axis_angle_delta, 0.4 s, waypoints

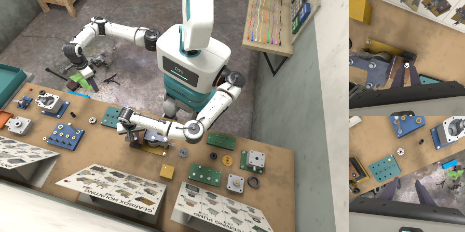R 399 -400 212, 0 0 -100, -22 -98 0, 60. L 464 -61 78, 0 0 -100, 74 -68 0, 16. Base. Camera 674 333 1090, -39 -26 -88, -59 81 2

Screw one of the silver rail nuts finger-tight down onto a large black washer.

right position: 0.0 0.0 0.0
left position: -0.1 0.1 -0.2; rotation: 0.00 0.00 -1.00 55.5; gripper: 0.0
base: 0.0 0.0 0.0
